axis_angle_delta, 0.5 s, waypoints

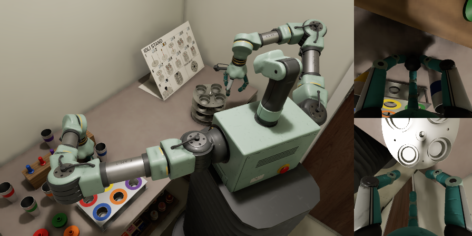R 399 -154 201, 4 -2 -100, 58 -81 4, 61, tips 0 -39 147, 33 19 147, -33 19 147. L 349 548 32, 0 0 -100, 97 -25 0, 32, tips 0 24 147, 22 -12 147, -20 -12 147. Base. Camera -360 479 969, 63 -30 -72, -39 -92 4

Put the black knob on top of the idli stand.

right position: -4.0 -13.0 0.9; rotation: 0.43 0.90 0.02 2.0; gripper: 6.2; thumb: 0.0 0.0 0.0; index: 0.0 0.0 0.0; middle: 0.0 0.0 0.0
left position: 0.1 -0.4 6.5; rotation: -0.01 0.01 1.00 8.6; gripper: 1.5; thumb: 0.0 -1.1 -0.4; index: -1.1 0.6 -0.5; middle: 1.3 0.8 -0.5
base: 0.0 0.0 0.0
